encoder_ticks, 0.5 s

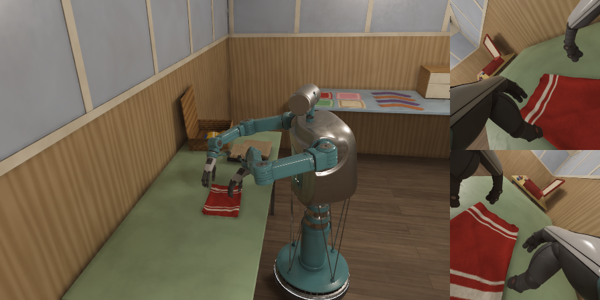R joints 86 23 -81 71 90 -49 -20, 617 -37 87, 4 8 -100, 48 88 8, 68, tips 15 5 124, 21 88 125, 4 88 125. L joints 92 13 -98 107 49 -115 141, 489 81 87, 15 3 -99, -65 -75 -12, 68, tips 15 -6 125, 21 -88 125, 4 -88 125. Torso joints 254. Base. Camera 623 1562 1040, -5 -90 -43, -100 8 -3
3021,2313,1130,2853,3071,1492,1820,68,15,5,124,21,88,125,4,88,125,3097,2200,927,3271,2606,736,3652,68,15,-6,125,21,-88,125,4,-88,125,254,0,0,2048

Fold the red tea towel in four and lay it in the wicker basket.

2999,2139,1166,2574,3201,1362,1480,68,15,5,124,21,88,125,4,88,125,3045,2106,928,3145,2656,742,3817,67,15,-6,125,21,-87,125,4,-88,125,254,0,0,2048
